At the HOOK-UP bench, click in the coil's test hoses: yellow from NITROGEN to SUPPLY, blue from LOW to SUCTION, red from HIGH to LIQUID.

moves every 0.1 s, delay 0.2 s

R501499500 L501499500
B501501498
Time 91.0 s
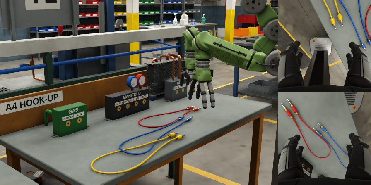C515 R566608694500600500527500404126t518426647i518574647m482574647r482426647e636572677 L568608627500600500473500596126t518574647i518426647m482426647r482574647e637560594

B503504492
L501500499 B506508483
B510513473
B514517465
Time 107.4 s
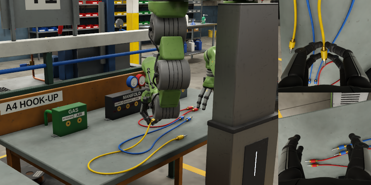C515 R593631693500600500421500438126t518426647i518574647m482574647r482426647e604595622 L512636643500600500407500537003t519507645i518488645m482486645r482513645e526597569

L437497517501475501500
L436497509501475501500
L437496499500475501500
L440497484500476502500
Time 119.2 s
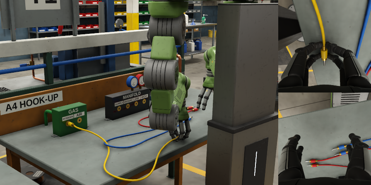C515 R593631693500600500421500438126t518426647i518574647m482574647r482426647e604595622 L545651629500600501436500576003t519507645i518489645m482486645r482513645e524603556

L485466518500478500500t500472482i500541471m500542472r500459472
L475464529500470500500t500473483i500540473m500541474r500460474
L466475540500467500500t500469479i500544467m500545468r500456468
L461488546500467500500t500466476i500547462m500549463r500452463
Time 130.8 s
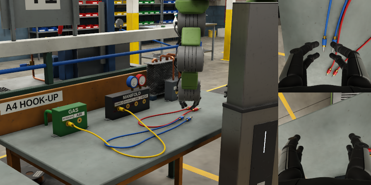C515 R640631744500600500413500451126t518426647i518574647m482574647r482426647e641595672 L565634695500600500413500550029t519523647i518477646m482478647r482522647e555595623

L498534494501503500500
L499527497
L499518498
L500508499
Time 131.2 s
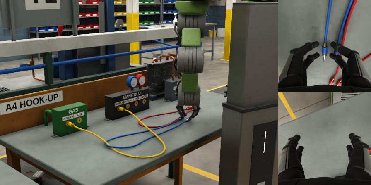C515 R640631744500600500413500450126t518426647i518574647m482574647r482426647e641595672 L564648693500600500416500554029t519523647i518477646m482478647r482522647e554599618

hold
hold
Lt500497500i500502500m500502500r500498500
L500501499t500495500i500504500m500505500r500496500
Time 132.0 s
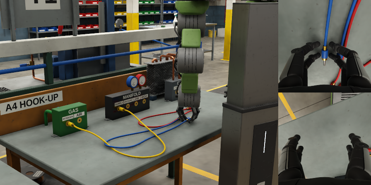C515 R640631744500600500413500450126t518426647i518574647m482574647r482426647e641595672 L564651693500600500416500554022t519519647i518481646m482482646r482519646e554600617

Lt500495500i500504500m500505500r500496500
Lt500495500i500504500m500499500r500501500
Lt500495500i500504500m500499500r500501500
L499502499t500495500i500504500
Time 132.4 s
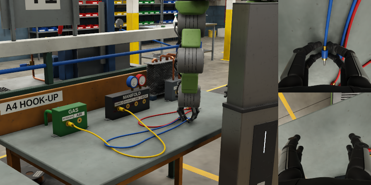C515 R640631744500600500413500450126t518426647i518574647m482574647r482426647e641595672 L564651693500600500416500554012t519513647i518485646m482484647r482517647e554600617

Lt499500500i500504500
Lt500493497i500510496m500511496r500489496
Lt500478487i500531482m500533483r500467483
Lt500465476i500546464m500547465r500453466
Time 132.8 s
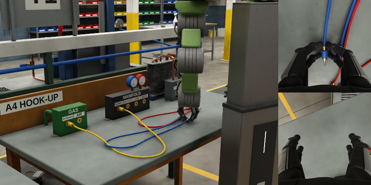C515 R640631744500600500413500450126t518426647i518574647m482574647r482426647e641595672 L564651693500600500416500554006t518510647i518488647m482483647r482517647e554600617

Lt500463472i500549458m500550459r500450460
Lt500464473m500549460r500451461
hold
hold
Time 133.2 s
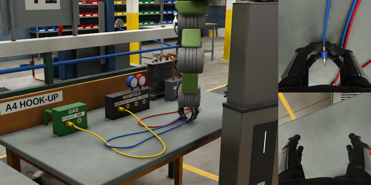C515 R640631744500600500413500450126t518426647i518574647m482574647r482426647e641595672 L564651693500600500416500554003t519507645i518489645m482486645r482514645e554600617

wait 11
L497489500500494500500
L493477502500487500500
L481466507500479500500
L468464511500473501500
L455473516500469501500
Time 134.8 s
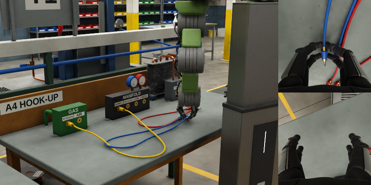C515 R640631744500600500413500450126t518426647i518574647m482574647r482426647e641595672 L563648693500600500413500549003t519507645i518489645m482486645r482514645e554599618

L447485520500468500500
L443493521500468500500
L442495522500468501500e490495532
L444496526500468501500e485493536
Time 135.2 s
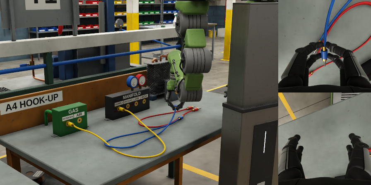C515 R640631744500600500413500450126t518426647i518574647m482574647r482426647e641595672 L545636700500600500400500505003t519507645i518489645m482486645r482514645e555596627

L449497530501468501500
L462502531501469501500
L474507528501471501500
L484509510500477501500
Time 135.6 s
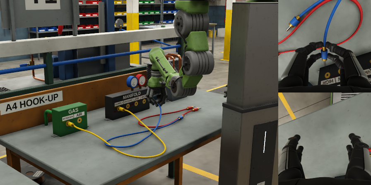C515 R640631744500600500413500451126t518426647i518574647m482574647r482426647e641595672 L522634710501600500408501460003t519507645i518489645m482486645r482514645e549594642

L490507491501484501500
L495503487501492501500
hold
hold
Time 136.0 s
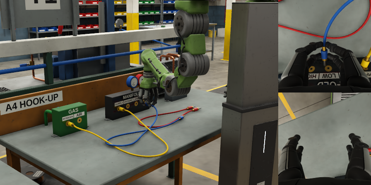C515 R640631744500600500413500450126t518426647i518574647m482574647r482426647e641595671 L514638716500600500427500432003t518507645i518489645m482486645r482514645e545596648

hold
hold
hold
hold
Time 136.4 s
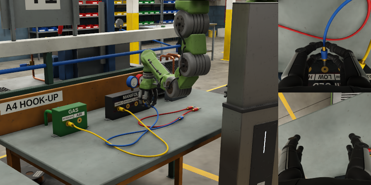C515 R640631744500600500413500451126t518426647i518574647m482574647r482426647e641595672 L513638714499600501428500430003t518507645i518489645m482486645r482514645e545596647

hold
hold
hold
hold
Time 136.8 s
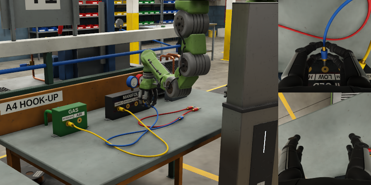C515 R640631744500600500413500450126t518426647i518574647m482574647r482426647e641595672 L513638714499600501428500430003t518507645i518489645m482486645r482514645e546597647

hold
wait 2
L494502504
L489505509
L488504510
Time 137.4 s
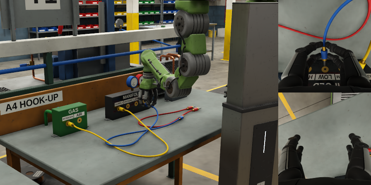C515 R640631744500600500413500450126t518426647i518574647m482574647r482426647e641595672 L513638714499600501428500430003t518507645i518489645m482486645r482514645e546596647

L489502509
L491500507
L493499506500500500500
L496499503
